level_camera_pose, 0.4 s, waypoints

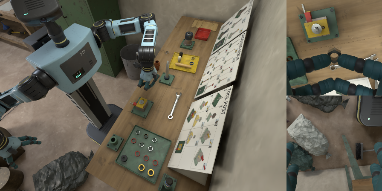R -637 724 194, 0 100 0, 54 0 84, 112, tips 19 -66 131, 19 66 131, -19 66 131, -19 -66 131. L -25 671 519, 0 100 0, 62 0 78, 7, tips 19 11 108, 19 -12 109, -19 -6 108, -19 6 108. Base. Camera 1741, -7 83 56, 100 9 0
R341681298500600500554500584112t500500500i500500500m500500500r500500500 L494668380500600500562500578007t500500500i500500500m500500500r500500500 B500500500

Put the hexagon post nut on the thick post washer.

L486695371500600500562500579000t500495497i500508495m500506496r500494496
